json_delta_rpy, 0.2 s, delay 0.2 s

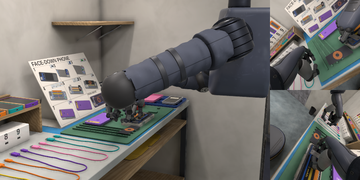R 431 -135 873, 0 -1 -100, 16 99 -1, 16, tips 17 25 107, 17 68 108, 6 43 74, -10 40 65, -22 39 59. L 447 47 913, 4 -1 -100, -98 22 -4, 4, tips 17 -33 106, 18 -61 108, 7 -43 74, -10 -40 66, -22 -39 59. Base. Camera 54 1215 1291, 27 -94 -20, -96 -27 0

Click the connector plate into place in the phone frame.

{"right": {"position": {"x": 0.1, "y": -0.1, "z": 7.6}}}
